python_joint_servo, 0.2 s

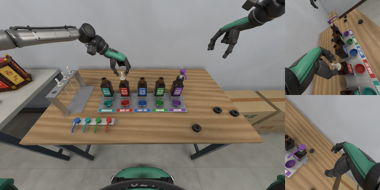R joints 121 66 -99 86 94 -68 10, 580 -353 330, 0 1 -100, 98 20 0, 72, tips 15 3 124, 24 90 126, 6 90 126, -10 40 66, -21 39 59. L joints 114 39 -114 78 136 -54 -52, 575 114 212, 1 -2 -100, -27 96 -2, 29, tips 15 -25 124, 24 -69 126, 7 -68 125, -10 -41 65, -22 -40 59. Torso joints 264. Base. Head 0 41. Camera 129 0 517, 68 0 -74, 0 -100 0
right.servo_j([2.110, 1.149, -1.734, 1.506, 1.639, -1.179, 0.166])
right.gripper.move(0.072)
right.move_thumb(0.015, 0.003, 0.124)
right.move_index(0.024, 0.090, 0.126)
right.move_middle(0.006, 0.090, 0.126)
right.move_ring(-0.010, 0.040, 0.066)
right.move_little(-0.021, 0.039, 0.059)
left.servo_j([1.989, 0.682, -1.992, 1.360, 2.368, -0.934, -0.900])
left.gripper.move(0.029)
left.move_thumb(0.015, -0.025, 0.124)
left.move_index(0.024, -0.069, 0.126)
left.move_middle(0.007, -0.068, 0.125)
left.move_ring(-0.010, -0.041, 0.065)
left.move_little(-0.022, -0.040, 0.059)
torso.move(0.264)
base.move(0.000, 0.000, 0.000)
head.move(-0.001, 0.722)

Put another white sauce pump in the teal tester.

right.servo_j([2.110, 1.150, -1.729, 1.509, 1.636, -1.184, 0.168])
right.move_thumb(0.015, 0.004, 0.124)
right.move_index(0.024, 0.091, 0.126)
right.move_middle(0.006, 0.091, 0.126)
left.servo_j([2.101, 0.724, -2.018, 1.397, 2.364, -0.959, -0.789])
left.move_ring(-0.010, -0.040, 0.065)
torso.move(0.263)
